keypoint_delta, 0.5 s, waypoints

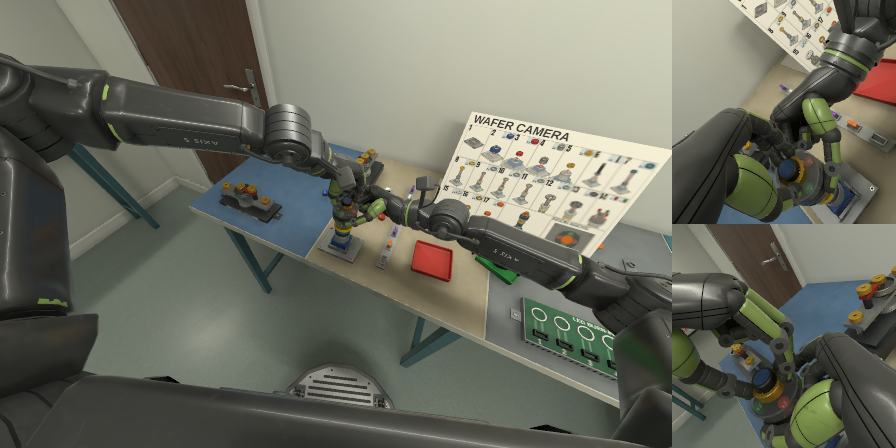R 22 396 366, -91 39 -11, -12 0 99, 36, tips 13 11 124, 14 79 125, 6 45 63, -10 43 56, -22 42 51. L 22 360 363, 1 100 2, -75 2 -66, 25, tips 15 -27 124, 24 -68 125, 6 -66 125, -10 -42 56, -22 -42 51. Base. Head 6 50. Camera 545, 0 77 63, 100 0 0

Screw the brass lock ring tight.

R498500500498498514501499484t505510500i500495500m500500501r500500500l501500501 L501499500499501496505501502t500502500i500497500m500497500r500500501l501501501 B500500500
